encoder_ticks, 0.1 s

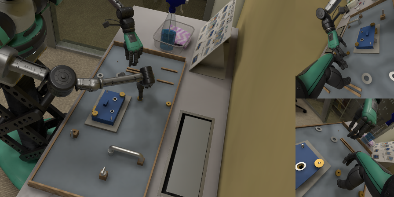R joints 74 -3 -72 39 96 -71 -73, 537 109 814, 0 -1 -100, -27 96 -1, 55, tips 15 12 124, 24 82 125, 6 82 125, -10 40 66, -21 39 59. L joints 43 78 -49 120 82 -48 -11, 441 234 872, -1 0 -100, -69 73 1, 30, tips 15 -24 124, 24 -69 126, 7 -70 125, -10 -40 66, -21 -39 60. Torso joints 246. Base. Camera 766 -883 1838, -13 68 -72, 96 27 8
2891,2012,1230,2495,3142,1244,1215,55,15,12,124,24,82,125,6,82,125,-10,40,66,-21,39,59,2538,2934,1491,3410,2983,1500,1926,30,15,-24,124,24,-69,126,7,-70,125,-10,-40,66,-21,-39,60,246,0,0,2048

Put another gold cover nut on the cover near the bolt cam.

2891,2007,1202,2473,3170,1264,1194,55,15,12,124,24,82,125,6,82,125,-10,40,66,-21,39,59,2517,2976,1485,3443,2892,1541,2090,30,15,-24,124,24,-69,126,7,-70,125,-10,-41,66,-21,-39,60,245,0,0,2048
